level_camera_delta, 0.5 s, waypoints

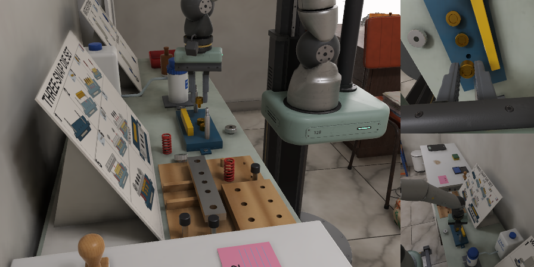R -8 367 971, 0 100 0, -100 0 7, 18. Camera 421, -1 43 90, 100 1 0

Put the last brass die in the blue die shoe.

R498527504500492500482
